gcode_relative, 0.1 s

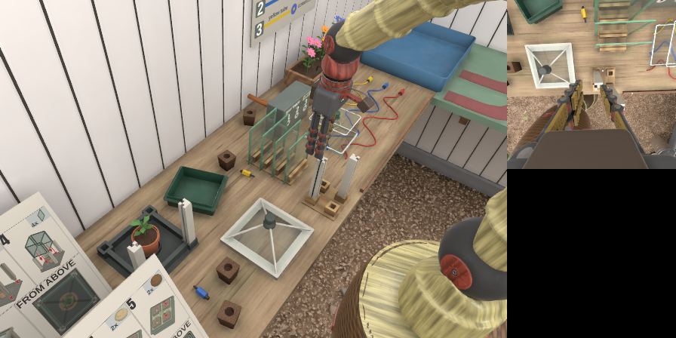R 377 -294 237, 1 0 -100, -24 -97 0, 36. Camera 290 434 879, 23 -65 -72, -92 -38 5

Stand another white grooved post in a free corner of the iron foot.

G91 G1 X-2.0 Y-3.2 Z-6.5
